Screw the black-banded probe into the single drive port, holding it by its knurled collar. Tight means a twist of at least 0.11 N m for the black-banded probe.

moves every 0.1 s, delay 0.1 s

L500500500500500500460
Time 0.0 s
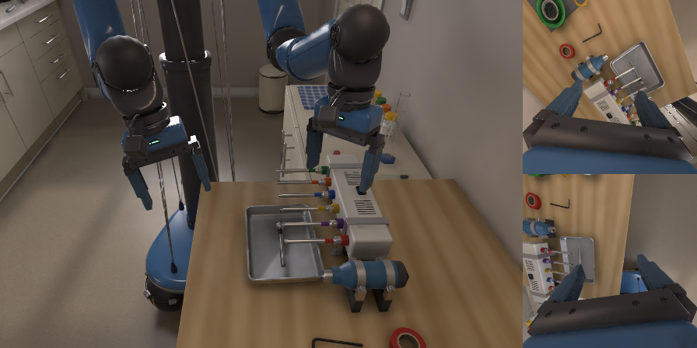C539 R465604365522597487406518471094e420580438 L535596369500599490424507565094e516567447

L498503502501505500460
L496508505501512499460
L494514508502519499460
R500499501 L492518510503525499463
L491521511504529499500
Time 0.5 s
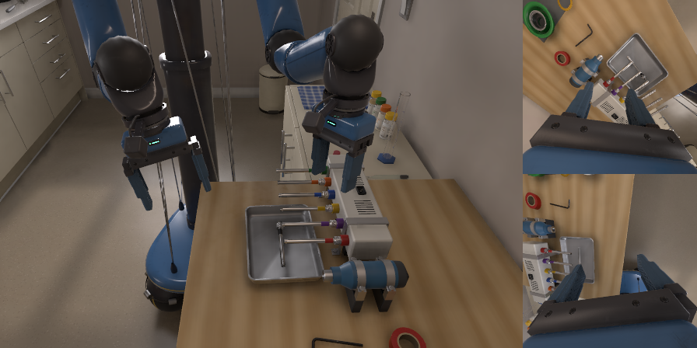C539 R465604365522597487406518471094e420580438 L533600372500600492441506581054e515569449

L491521512504531499500
L490522512504531499500
L490522512504531500500
L490522512504531500500
L491521512503531501500
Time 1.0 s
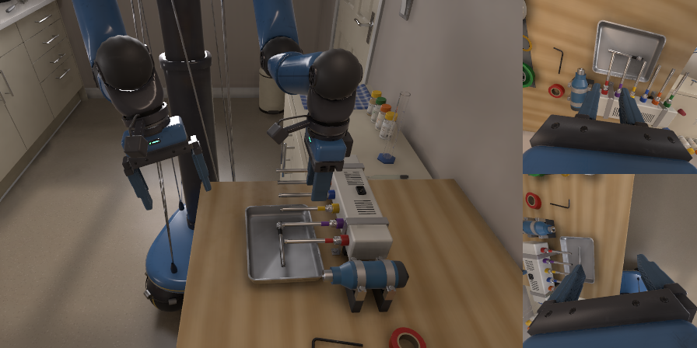C539 R465604365522597487406518471094e420580438 L527613378499600501497499600036e512575453

L491522512503531501500
L491522512504531501500
L490522512504531502500
L490521511503531503500
L491521512504531503500
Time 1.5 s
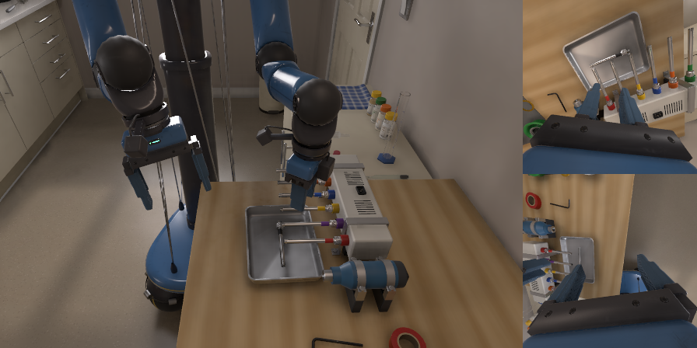C539 R465604365522597487406518471094e420580438 L522625385498600508554494584036e509579457

L491522512504531503500
L491521511503530504500
L491521512503530505500
L491520512504529504500
L491519510503527504500
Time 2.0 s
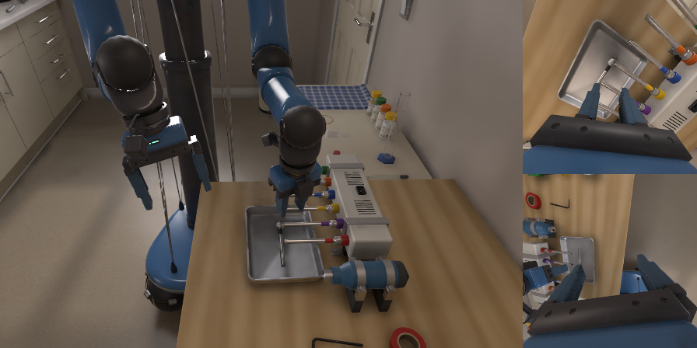C539 R465604365522597487406518471094e420580438 L517637391498599516592495539036e507582461

L493517509502524504500
L495514508502520503500
L496508505502513502500
L498503502
hold
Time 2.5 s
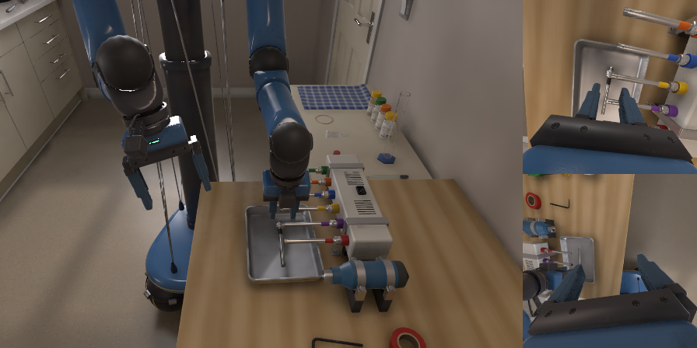C539 R465604365522597487406518471094e420580438 L514645395499598521600500504036e505583462

hold
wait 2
L500510503
L499521505
L499527506
L499528506
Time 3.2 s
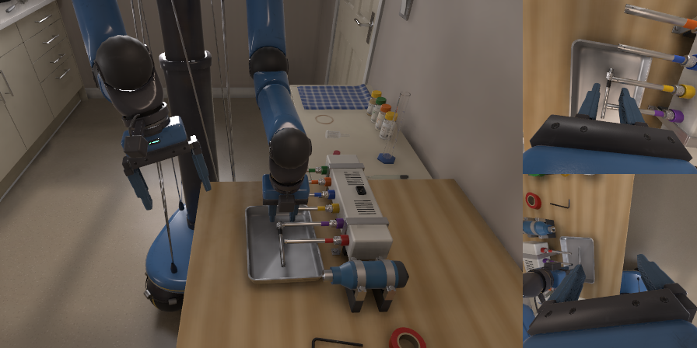C539 R465604365522597487406518471094e420580438 L514649396499598521600500504036e505584463

L499525506
L500521505
L500516504
L500511503
L500505501
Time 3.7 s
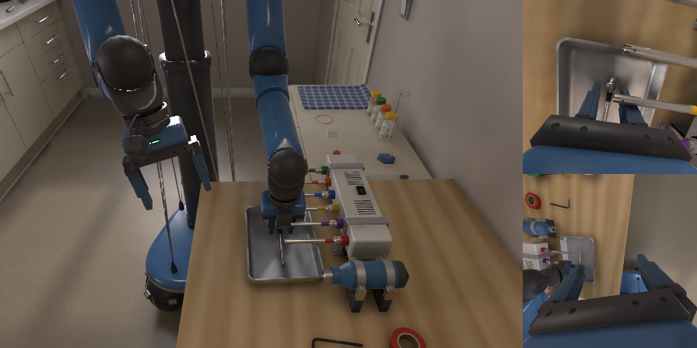C539 R465604365522597487406518471094e420580438 L514662399499598521600500504036e505584463

hold
hold
L500500500500500500464
hold
hold
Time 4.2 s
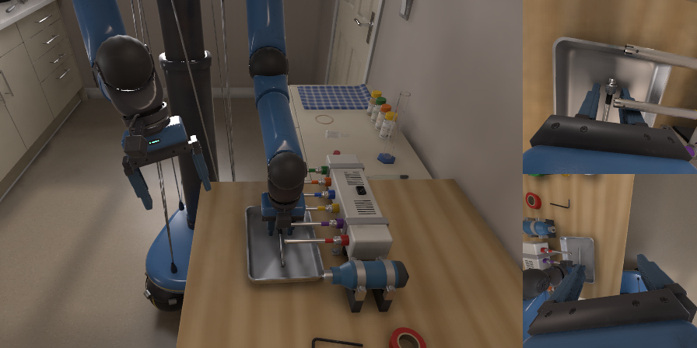C539 R465604365522597487406518471094e420580438 L514664399499598521600500504036e505584463

hold
hold
hold
hold
hold
L496491498
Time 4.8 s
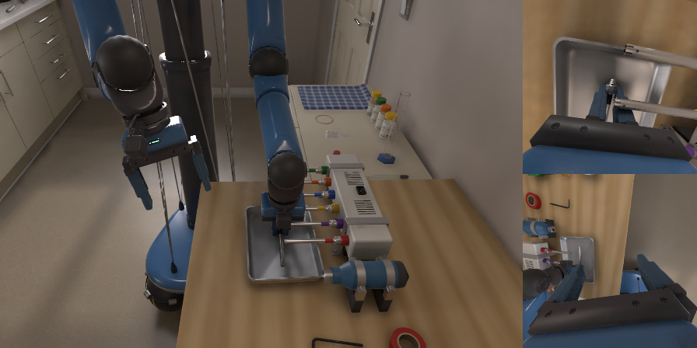C539 R465604365522597487406518471094e420580438 L514664399499598521600500504017e505584463

L491482496
L481481495499501500500
L474484493498503499500
L481485488495511495500
L493486482492519492500
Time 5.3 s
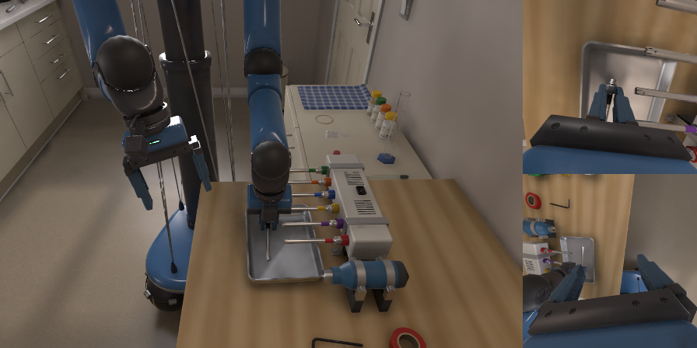C539 R465604365522597487406518471094e420580438 L505656396502598518600498499017e502585464

L500488479491522490500
L502488478490522490500
L502487479490522490500
L502487480490523490500
L501487479490523490500
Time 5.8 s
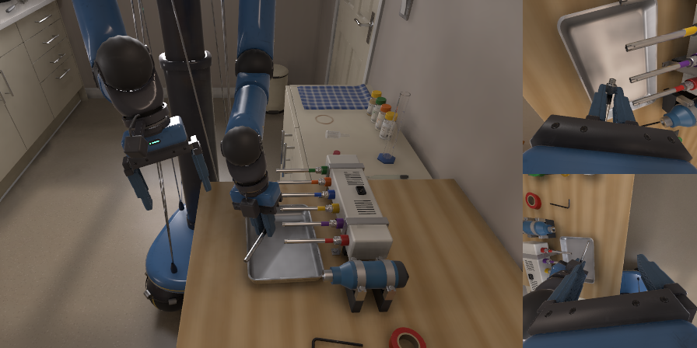C539 R465604365522597487406518471094e420580438 L505649384523597495589477461017e496586466

L501487478490522490500
L503490478490522490500
L507494478490522490500
L512500477490522490500
L516504476489522491500
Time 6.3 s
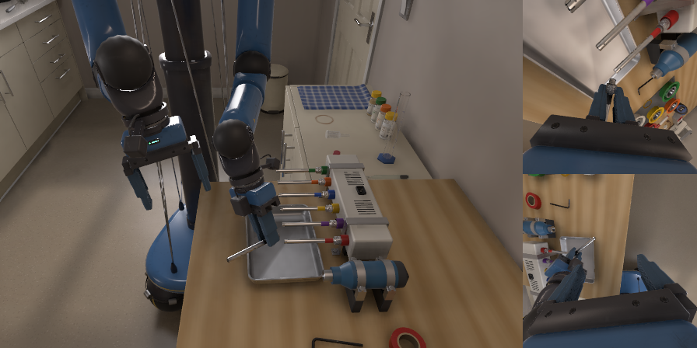C539 R465604365522597487406518471094e420580438 L507644372533588465559452435017e495589472

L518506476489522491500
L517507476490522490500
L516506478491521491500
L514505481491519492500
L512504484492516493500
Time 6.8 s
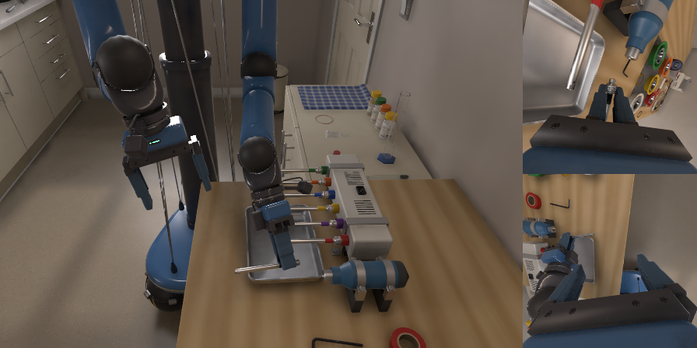C539 R465604365522597487406518471094e420580438 L516647359527574438519433429017e499591474

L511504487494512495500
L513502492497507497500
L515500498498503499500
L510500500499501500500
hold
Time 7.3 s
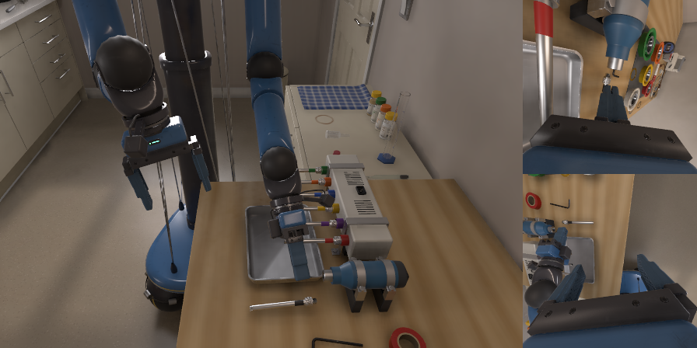C539 R465604365522597487406518471094e420580438 L523648354521566428503426433000e503590473

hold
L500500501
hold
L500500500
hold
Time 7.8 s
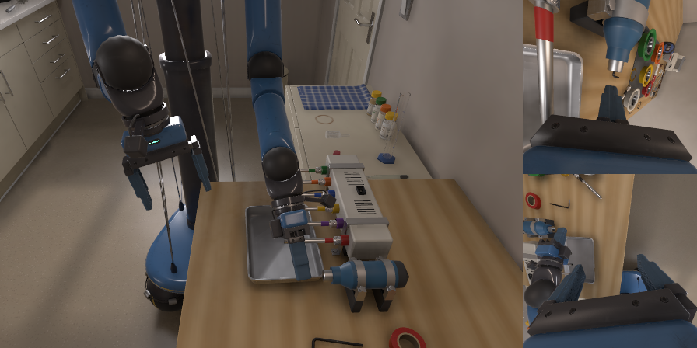C539 R465604365522597487406518471094e420580438 L523649354521566428503426433000e503590473

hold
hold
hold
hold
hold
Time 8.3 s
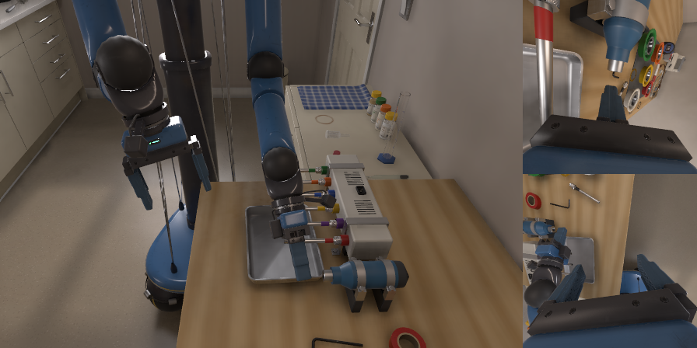C539 R465604365522597487406518471094e420580438 L523649354521566428503426433000e503590473

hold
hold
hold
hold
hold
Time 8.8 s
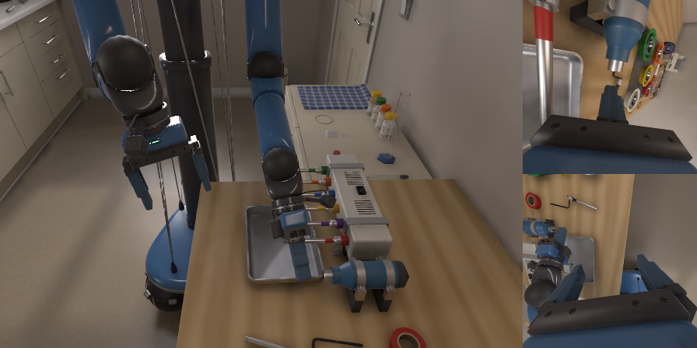C539 R465604365522597487406518471094e420580438 L523649354521566428503426433000e503590473

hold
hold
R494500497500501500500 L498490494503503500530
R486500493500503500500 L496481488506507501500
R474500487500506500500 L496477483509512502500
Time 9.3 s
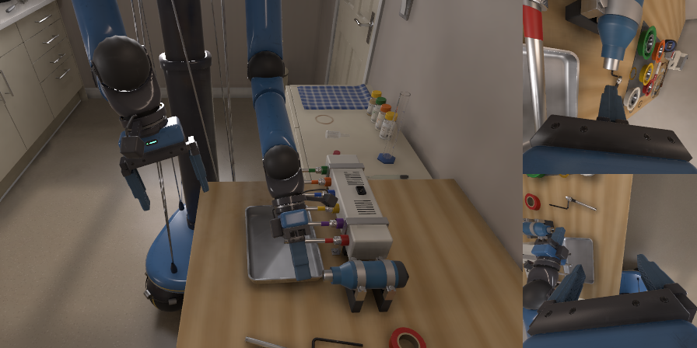C539 R463604364522597487405518473094e419580438 L523646352518569430501428430000e503590472

R464500482500508500500 L495480483511515503500
R456500480500510500500 L495480483512516503500
R452499480500510500500 L496482485513516503500
R454499483500510500500 L497483487512515503500
R459500487500509500500 L497485489510513503500
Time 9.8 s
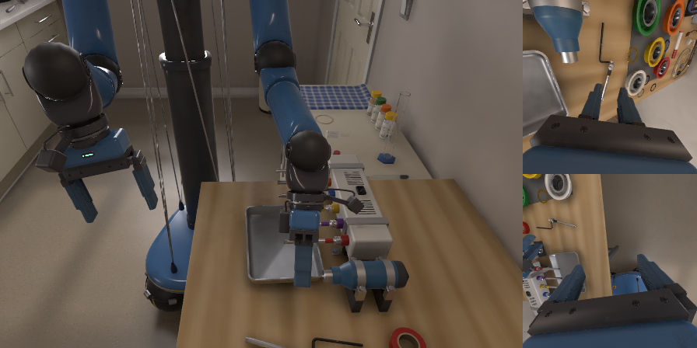C539 R441604354520597484402518489094e411580434 L521635343496583444482444419030e509578456

R470500492500506500500 L498488491508511502500
R481499495500504501500 L499490493507509501500
R491499498 L500494497504505501500
L500497500
hold
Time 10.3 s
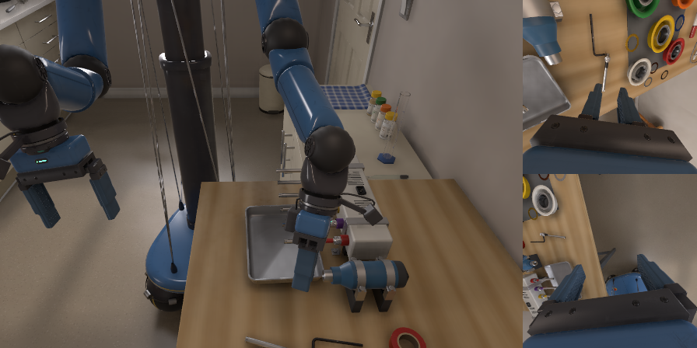C539 R429604350518597482402518498094e405580433 L520630339485589456471454416030e513561442

hold
hold
hold
hold
R500501500
R500503500e499504500 Le500503500
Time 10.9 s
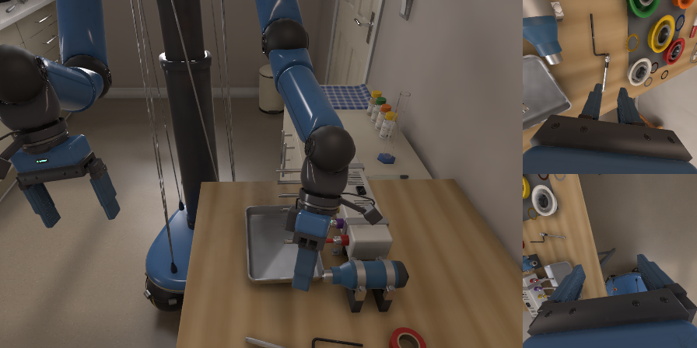C539 R429604350518597482402518498094e405580433 L520630339485589456471454416030e513562442

R500504500e499506500
R499505500e500507500
R499506500e500508500 Le500508501
R500509500e500509501 L500499500e500509501
R500510500e500511501 Le500512501
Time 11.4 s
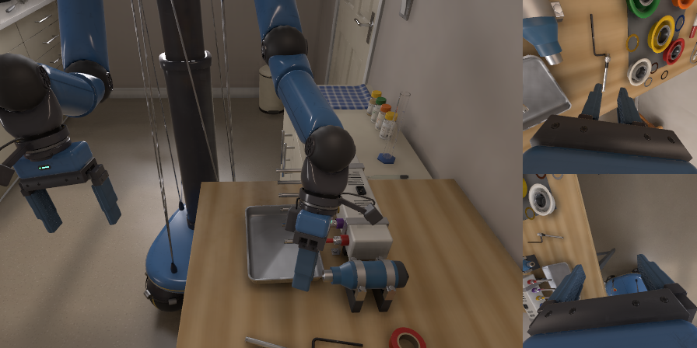C539 R429608350518597482402518498094e405582433 L520630339485589456471453416030e513566443

R500511501e500513500 Le500514501
R500512501e500514500 Le500515501
R500514500e500515500 Le499516501
R500515500e500516500 Le500516500
R500515500e500517500 Le500516500
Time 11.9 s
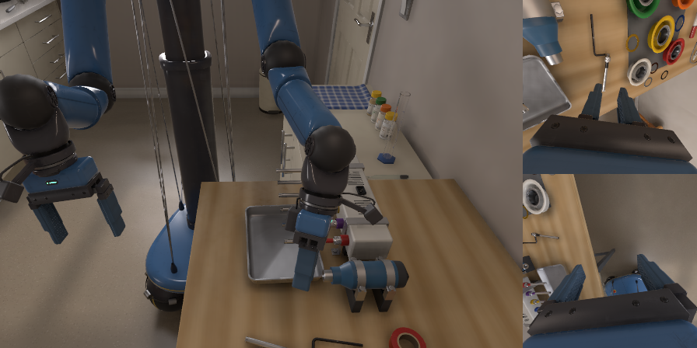C539 R429615350518597482402518498094e405589433 L520630339485589456471453416030e513574444

R500516500e500518500 Le500517500
R500518500e500519500 L500499500e500517499
R500519500e500520501 Le500517498
R500519501e500521501 Le500517498
R500520501e500521501 Le500517497
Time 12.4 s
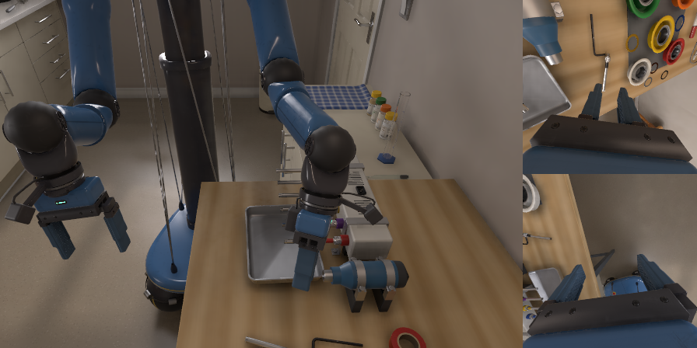C539 R429625350518597482402518498094e405599433 L520630339485589456471453416030e513583443

R500521500e500521501 Le500516497
R500522500e500521501 Le500516497
R500522500e500521501 Le500515497
R500522500e500521501 Le500514496
R500522501e499521501 Le501514496
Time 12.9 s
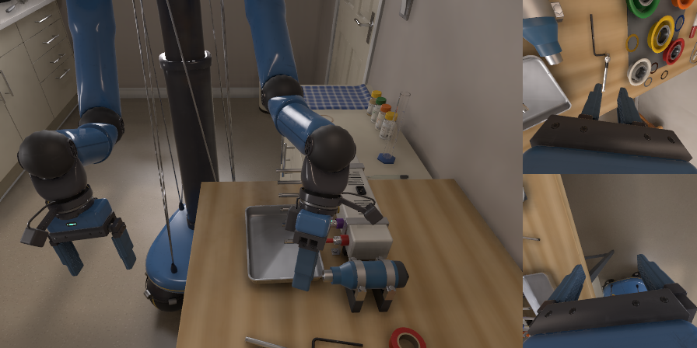C539 R429638350518597482402518498094e405611433 L520630339485589456471453416030e513593442

R500520501e500521501 Le501514496
R500519500e500520500 Le501513496
R500519500e500520500 Le501513496
R500519500e500520500 Le501513495
R500519500e500521500 Le501512495
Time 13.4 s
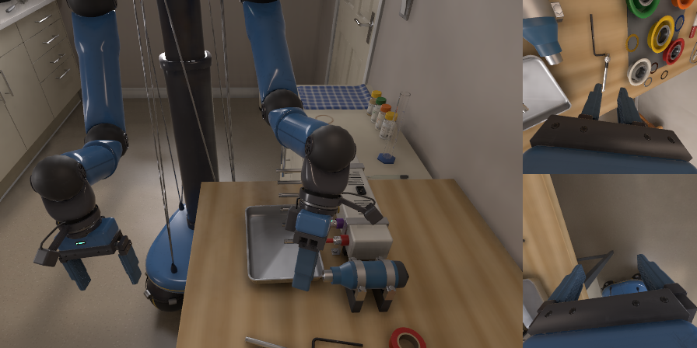C539 R429649350518597482402518498094e405622433 L520630339485589456471453416030e514601440

R500519500e500521500 Le501512495
R500520500e500521501 Le501512495
R500520500e500521501 Le501511495
R500519501e500521501 Le501511495
R500519501e500521500 Le501511495
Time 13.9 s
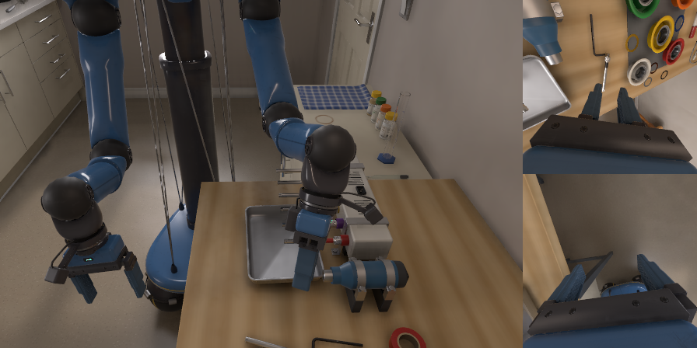C539 R429660350518597482402518498094e405633433 L520630339485588456471453416030e514608438

R500518500e500520500 Le501510495
R500517500e500519499 Le501510495
R499516500e500519499 Le501510495
R499515500e500518499 Le501509495
R500513500e500516500 Le501507496
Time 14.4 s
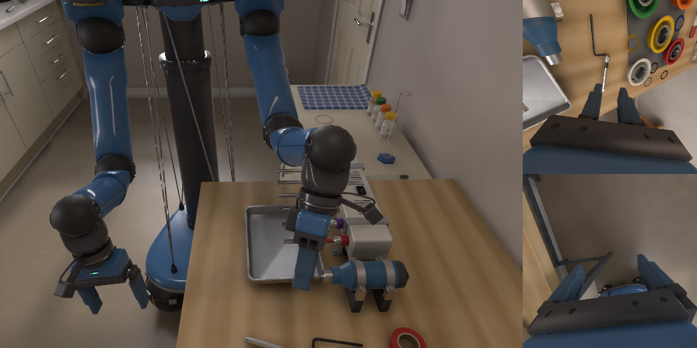C539 R429670350518597482402518498094e405645433 L520630339485589456471453416030e515614435

R500512500e500513501 L500500501e500505496
R500511500e500512501 Le500505497
R500510501e500511501 Le501505498
R500509501e500510501 Le501503498
R500507500e500508501 L500500500
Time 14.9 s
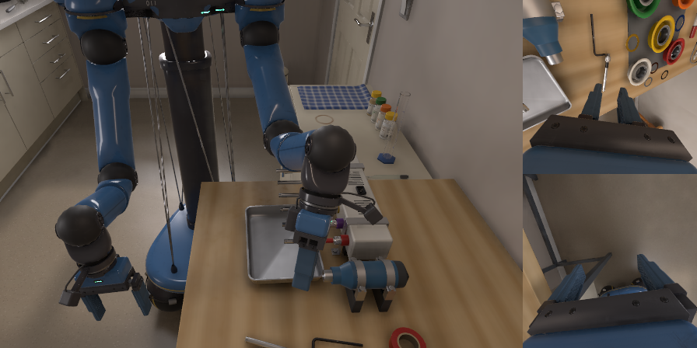C539 R429677350518597482402518498094e405652433 L520630339485589456471453416030e515618433

R500506500e500506500
R500504500e500504501
R500502500e500503501
hold
hold
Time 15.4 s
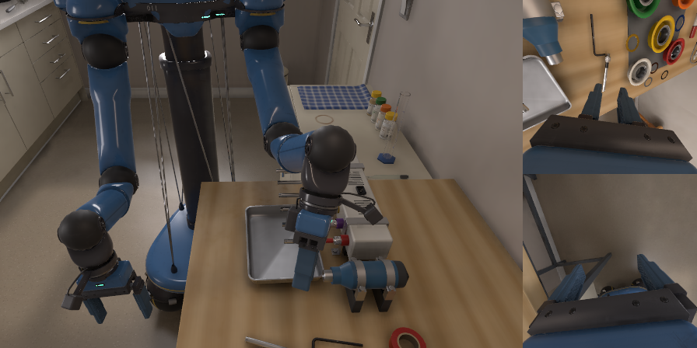C539 R429679350518597482402518498094e405655433 L520630339485589456471454416030e515619432

R500500500
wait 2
L501511495500499500495
L502523490
L503531487501499500500
L503535484500498500500
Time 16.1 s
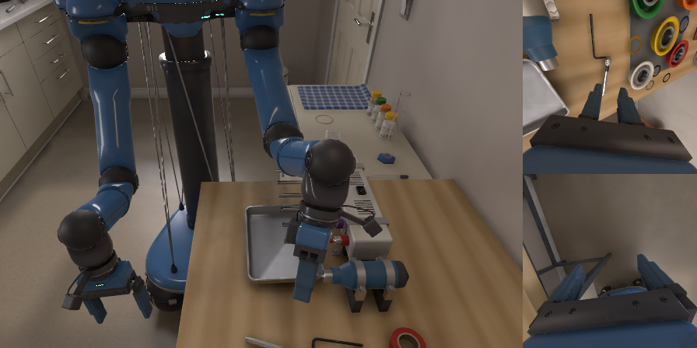C539 R429679350518597482402518498094e405655432 L520637336486589456472454416030e515619433

L503535484500498500500
L503533485500498500500
L501528487
L499523489499499499500
L498517491
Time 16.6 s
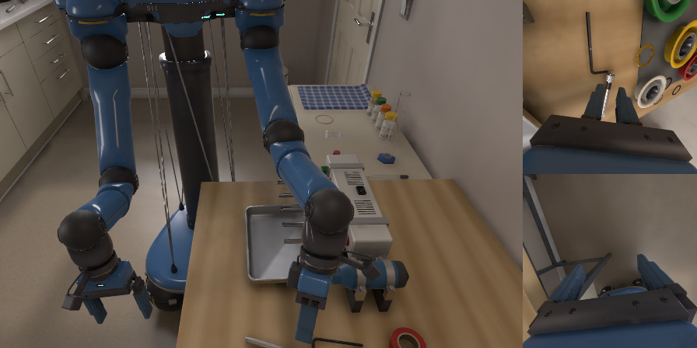C539 R429679350518597482402518498094e405655432 L522655328487589457474455415025e515616431

L498512493
L499507497
L500502499
hold
hold
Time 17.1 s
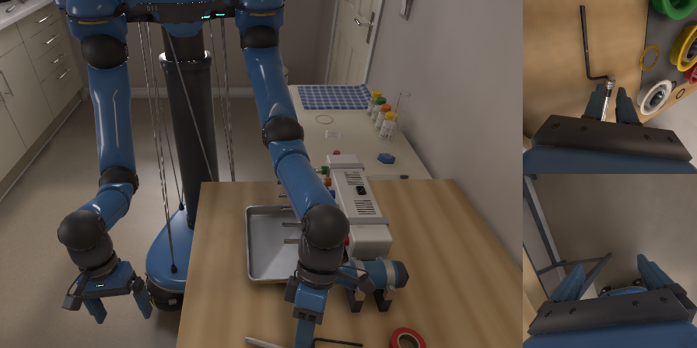C539 R429679350518597482402518498094e405655433 L521660326488589456474454415025e514613430

hold
hold
L500502499
L499505498
L499506498500501501500
L500506498
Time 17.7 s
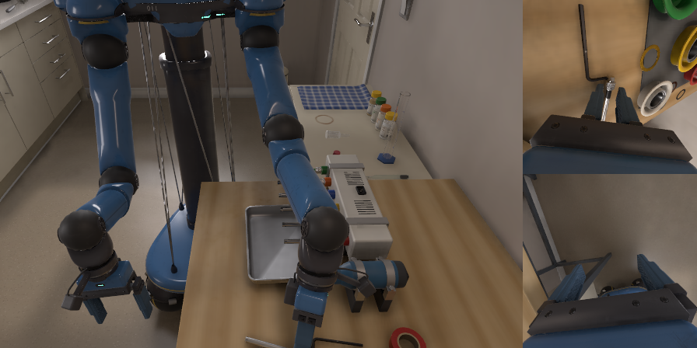C539 R429679350518597482402518498094e405655433 L521661325487589456474454415025e514612430

L500506497
L499505497
hold
hold
R500501499 L500504499
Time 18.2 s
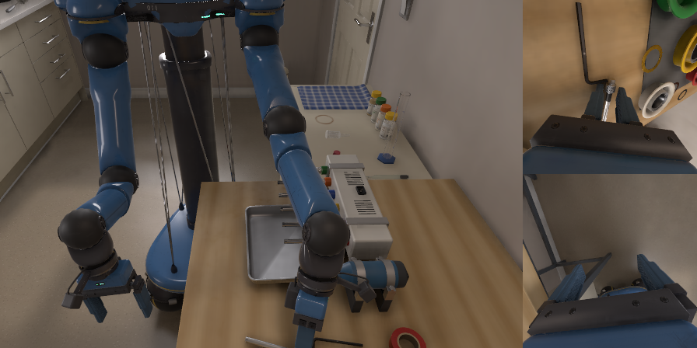C539 R429679351518597482402518497094e405655433 L521663324487589456474454415025e515606428

hold
L499504499499500500497
hold
L499504499500500500500
hold
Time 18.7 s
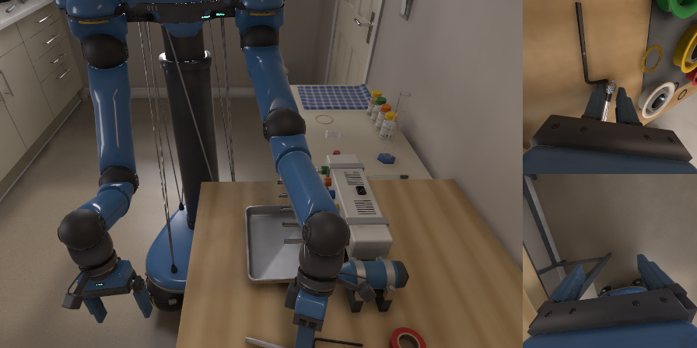C539 R429679351518597482402518498094e405655433 L521663324487589456474454415022e515607428

L499503499500500500497
hold
L500503499500500500497
hold
L499502499500500500497
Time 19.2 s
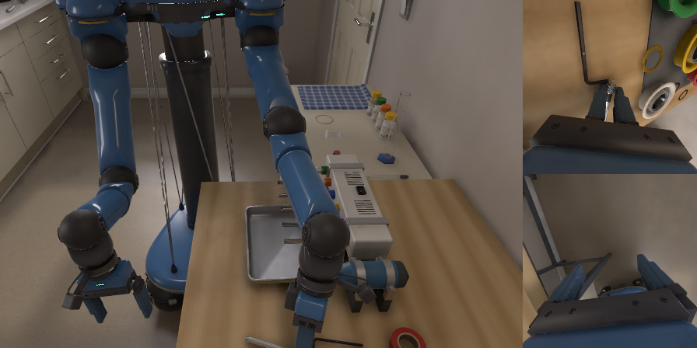C539 R429679350518597482402518498094e405655433 L521663324487589456474454415018e515606428

hold
hold
L500502500
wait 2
L496502502
L492501504500499500500
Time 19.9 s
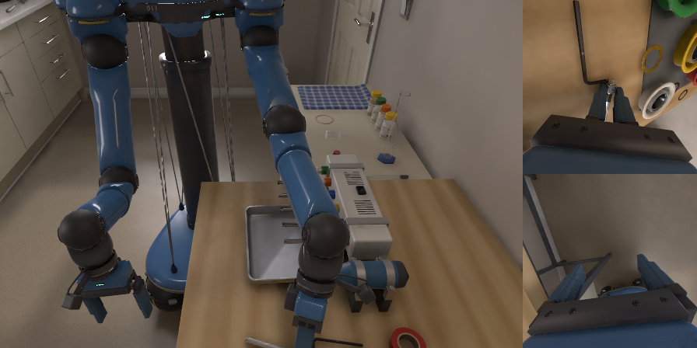C539 R429679350518597482402518498094e405655433 L521663324487589456474454415017e514605428

L489501506
L489500507502498500500
L491500511505496500500
L494500515508494499500
L496500517510494498500
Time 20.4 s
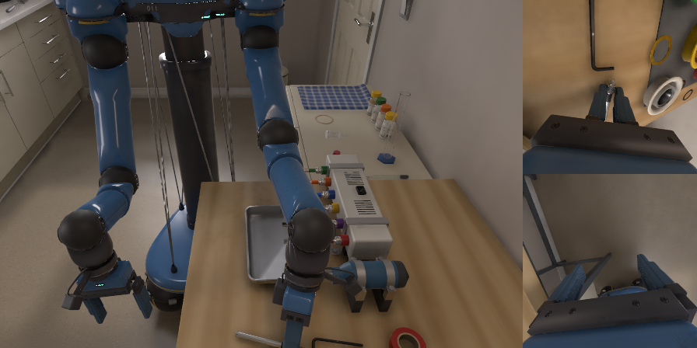C539 R429679350518597482402518498094e405655433 L516663328490591460478458412017e511616430

L496501518510494498500
L496501518510493499500
R500500500 L495501518511493499500
L496501516510494498500
L496501515509495498500
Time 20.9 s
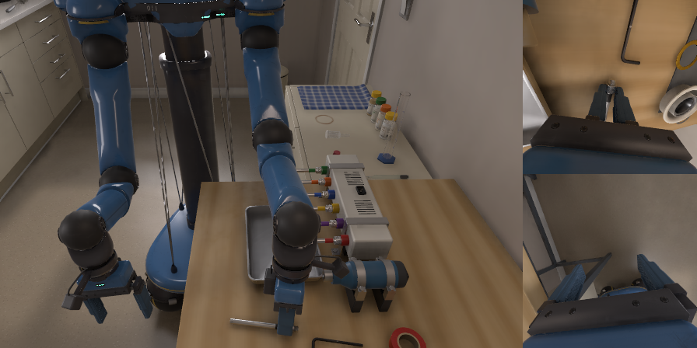C539 R429679350518597482402518497094e405655433 L514663338497597477489477403017e508616430

L497501513508496499500
L498502510506496500500
L499502507505497500500
L499502505504498500500
L500503503
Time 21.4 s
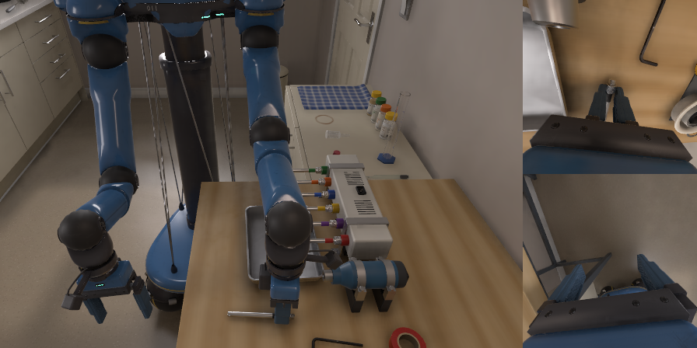C539 R429679350518597482402518498094e405655433 L513663343500599488495488401017e506613429

hold
L500502501
hold
L500502501500500500509
hold
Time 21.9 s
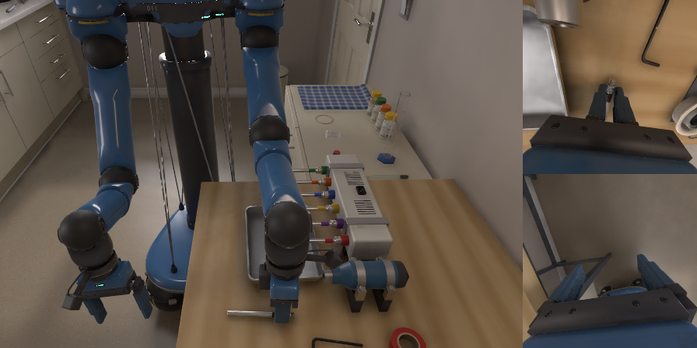C539 R429679350518597482402518498094e405655433 L513663343500599489496489401017e506613429

hold
hold
L500500499
L502502500501500499500
L503504500502500497500
